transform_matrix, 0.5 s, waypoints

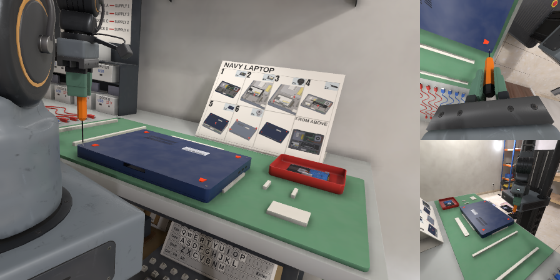R 311 287 163, 0 0 -100, -74 -67 0, 18. Base. Camera -9 -317 257, 78 57 -27, 61 -78 12
matrix: 0.674 -0.739 -0.001 0.311 -0.739 -0.674 0.004 0.287 -0.004 -0.002 -1.000 0.163; gripper: 0.018
base: 0.000 0.000 0.000

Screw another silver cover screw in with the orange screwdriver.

matrix: 0.928 0.373 -0.001 0.310 0.373 -0.928 0.003 0.280 0.000 -0.003 -1.000 0.164; gripper: 0.008
